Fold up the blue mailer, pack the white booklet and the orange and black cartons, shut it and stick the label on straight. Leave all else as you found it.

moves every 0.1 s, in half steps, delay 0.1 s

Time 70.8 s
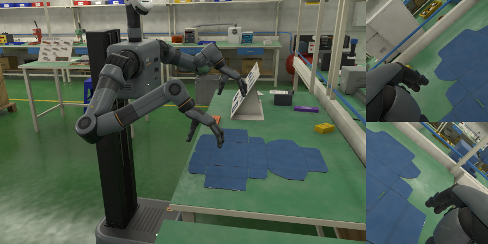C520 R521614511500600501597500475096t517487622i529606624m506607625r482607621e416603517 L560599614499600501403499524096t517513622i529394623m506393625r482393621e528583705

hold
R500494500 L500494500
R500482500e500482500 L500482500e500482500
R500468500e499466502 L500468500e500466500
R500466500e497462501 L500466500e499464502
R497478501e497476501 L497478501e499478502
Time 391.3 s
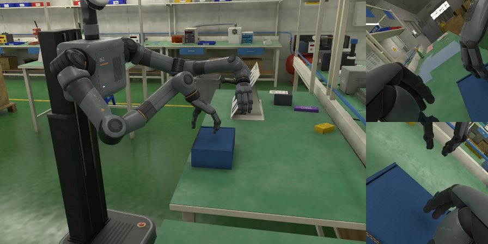C520 R524618560491600502599509490076t516501624i528592625m506594626r483592621e438601508 L564607575499593463503537593025t516475624i525432625m506434625r486432621e494575663

R482438426503482490500 L461426545506490501500
R480440420503482490500 L460426547505490503500
R478442419503482490500 L459424549505490503500e473454562
R478442421501482489500 L461424550506488501500
R478442419501482489500 L462424548506488501500
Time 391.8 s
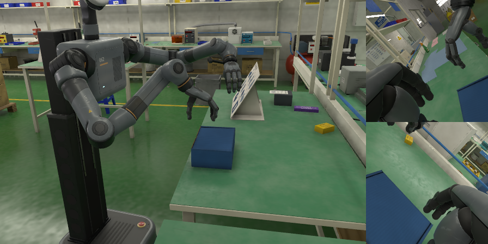C520 R519600541500600504600500506075t516501624i528592625m506592625r483592621e430598495 L553586588502595468493532594033t517478624i526428625m506428624r485428621e487566683

R479442418503482490500 L461424545506490501500
R481442418503482490500 L462426548506490501500
R480442420503482490500 L463428546504490500500
R478442419501484489500 L475452532504492502500
R478442419501484489500 L489480512
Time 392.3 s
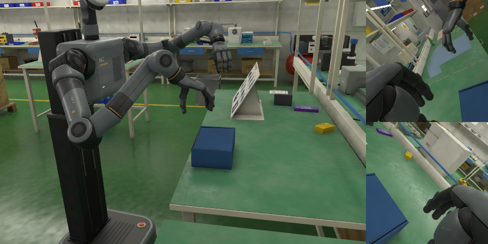C520 R513583517511599507596488525075t516501624i528592625m506592625r483592621e418594483 L543564602506596474481527594033t517478624i526428625m506428624r485428621e476551697

R481444418503482490500
R482444417502482492500
R479444418502482492500
R479442422501484489500
R486460448502488492500 L499500502
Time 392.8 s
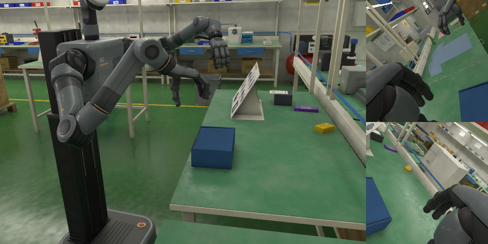C520 R508569497518598511590480539075t516501624i528592625m506592625r483592621e416589478 L542563603505597474480526595033t517478624i526428625m506428624r485428621e476551697

R495486479
hold
hold
hold
hold
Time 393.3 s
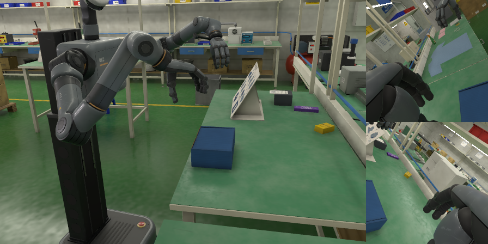C520 R506564490520597513587476544075t516501624i528592625m506592625r483592621e416587477 L542563603505597474480526595033t517478624i526428625m506428624r485428621e476551697

B500500501
B500500505
L500500500 B500500512
B500500521
B500500528
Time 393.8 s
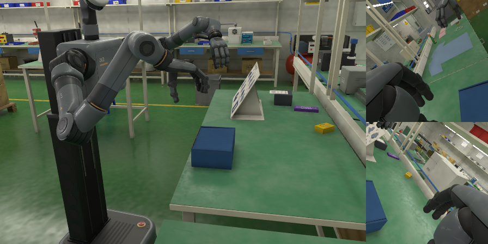C520 R508564492520597513586476545075t516501624i528592625m506592625r483592621e417587477 L542563605505597475479526594033t517478624i526428625m506428624r485428621e475551698

L500500504 B500500535
R501498503 B500500541
B500500547
R501500503 B500500552
L499500502 B500500557
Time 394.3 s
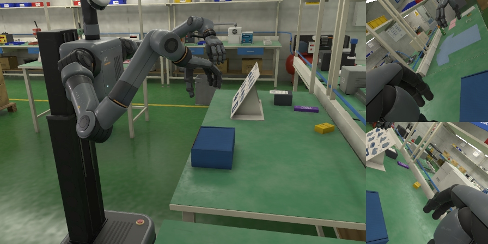C520 R521564509518597516579476556075t516501624i528592625m506592625r483592621e433587481 L539563625509597476466526591033t517478624i526428625m506428624r485428621e460551708

B500500563
B500500568
B500500572
B500500575
B500500579
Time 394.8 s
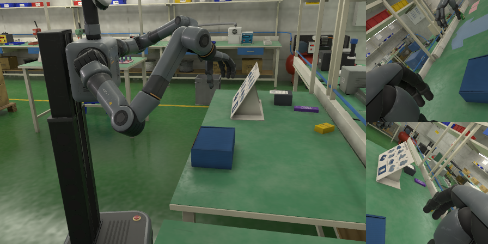C520 R537564542514597520564476573075t516501624i528592625m506592625r483592621e459587494 L527563659514597478446526580033t517478624i526428625m506428624r485428621e430551721

L497500501 B500500581
R499498502 B500500583
B500500584
B500500586
B500500586
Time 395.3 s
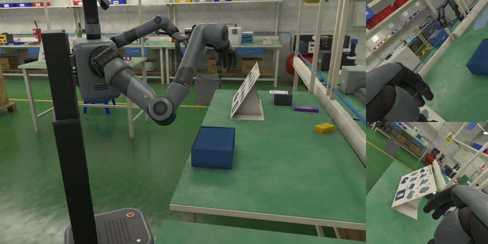C520 R547564592507597523536476590075t516501624i528592625m506592625r483592621e491587524 L498563700521597484422526557033t517478624i526428625m506428624r485428621e382551725

B500500585
B500500583
B500500581
B500500579
B500500575
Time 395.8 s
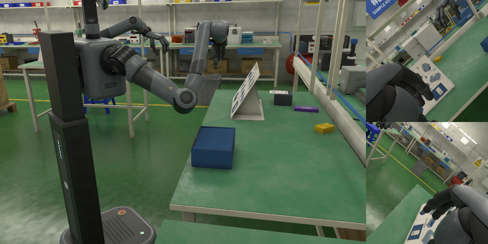C520 R540564640499597524506476597075t516501624i528592625m506592625r483592621e507587557 L460563727525597491408526531033t517478624i526428625m506428624r485428621e342551715

B500500571
B500500567
R501500498 B500500563
B500500558
R501500498 L503498499 B500500552
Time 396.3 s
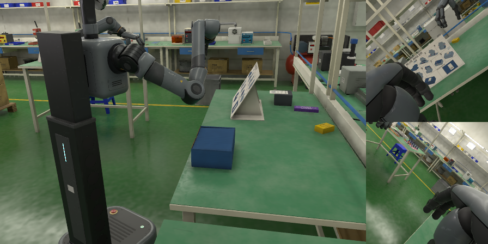C520 R525564673494597523483476596075t516501624i528592625m506592625r483592621e512587582 L427563739526597497404526508033t517478624i526428625m506428624r485428621e318551702

B500500546
B500500539
R501500498 B500500533
R502500496 B500500526
B500500519
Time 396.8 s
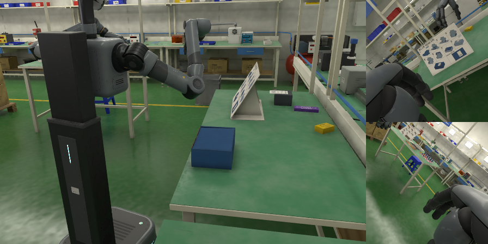C520 R510564693490597522468476592075t516501624i528592625m506592625r483592621e513587601 L403563742526597502404526492033t517478624i526428625m506428624r485428621e302551688

L503500499 B500500512
R503500499
L503500499 B503500501
B510500499
B518500499
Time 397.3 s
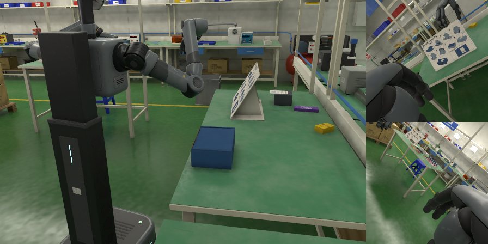C520 R506564698489597521464476590075t516501624i528592625m506592625r483592621e513587606 L397563742526597503404526488033t517478624i526428625m506428624r485428621e298551685

R502504505 B526500499
B534500500
B541500500
B546500500
B552500500
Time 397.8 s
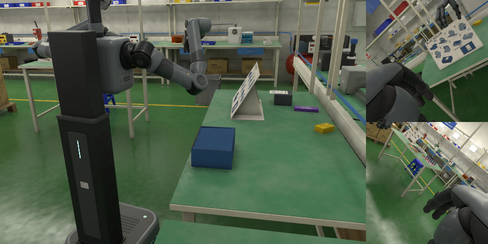C520 R512564711489597522464476590075t516501624i528592625m506592625r483592621e519587620 L403563757526597503404526488033t517478624i526428625m506428624r485428621e304551699

B557500500
B562500499
B565500499
B568500499
B569500500
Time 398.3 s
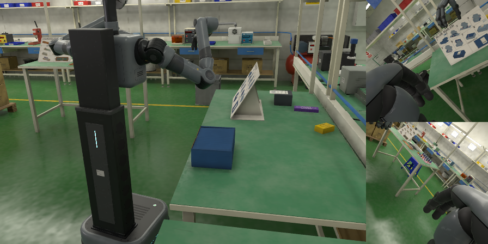C520 R527564744489597521464476590075t516501624i528592625m506592625r483592621e534587656 L417563789526597503404526488033t517478624i526428625m506428624r485428621e320551735

B569500500
B569500500
B569500499
B567500499
B564500499
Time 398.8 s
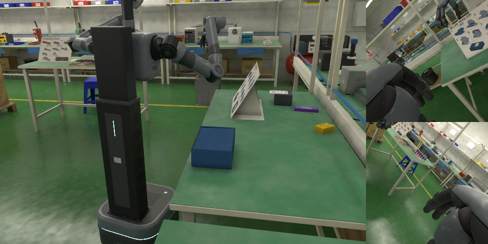C520 R540564775489597521464476590075t516501624i528592625m506592625r483592621e546587684 L431563821526597503404526489033t517478624i526428625m506428624r485428621e332551763

B560500500
B555500500
B550500500
B544500500
B538500500
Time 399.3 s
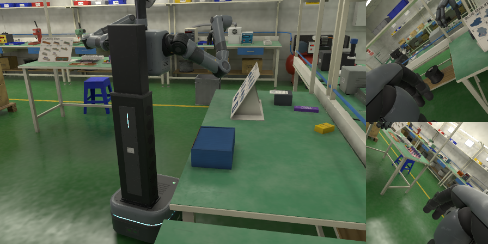C520 R553564805489597521464476590075t516501624i528592625m506592625r483592621e559587713 L444564850526597503404526489033t517478624i526428625m506428624r485428621e345551792

B531500500
B524500500
B516500500
B508500500
B503500497
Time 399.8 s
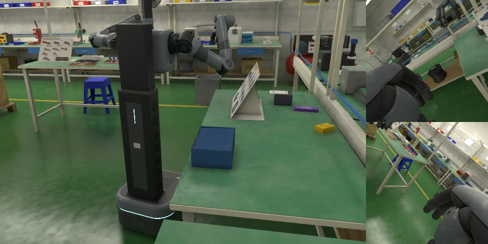C520 R559564819489597521464476590075t516501624i528592625m506592625r483592621e565587727 L450564865526597502404526489033t517478624i526428625m506428624r485428621e351551807

B503500491
B507500482
B511500472
R507504504 L506502505 B515499463
L507502504 B518499455
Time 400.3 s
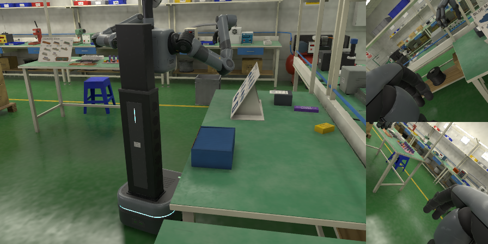C520 R565563816490597522469476592075t516501624i528592625m506592625r483592621e567587725 L458563866526596502404526493033t517478624i526428625m506428624r485428621e357551814

L505500498500502500500 B521499449
B524499444
R501500498500502500500 B527498438
B529498431
B530498427
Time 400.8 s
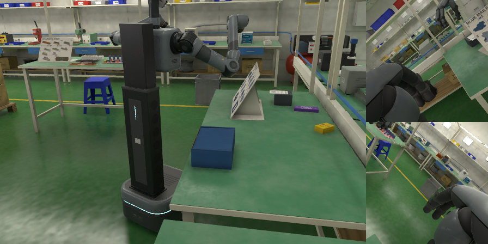C520 R588564801495597523488476596075t516501624i528592625m506592625r483592621e572587711 L494563872526596496404526513033t517478624i526428625m506428624r485428621e384551841

B532498424
B533497421
B534497419
R501500498 B534497419
B534497420
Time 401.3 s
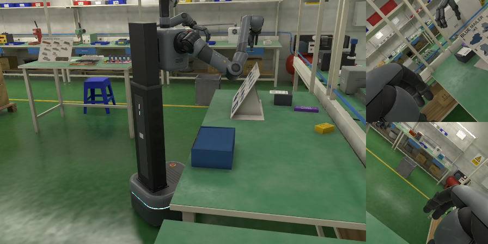C520 R616564770502597524517476596075t516501624i528592625m506592625r483592621e574587689 L547563866524596489413526541033t517478624i526428625m506428624r485428621e433551868

L501500498 B533497421
B533497423
B531497427
L498498499 B530498431
B527498436
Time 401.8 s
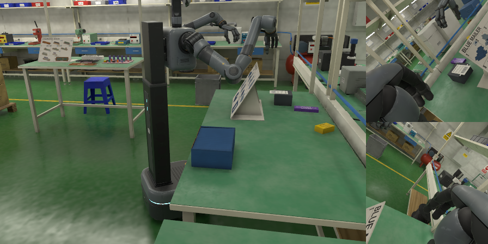C520 R635564733509597522545476586075t516501624i528592625m506592625r483592621e569587668 L597564844519597482429526565033t517478624i526428625m506428624r485428621e488551881

B525498441
B522498446
B519498455
R497498501 L497498501 B516499463
R498498504 L496498503 B513499470
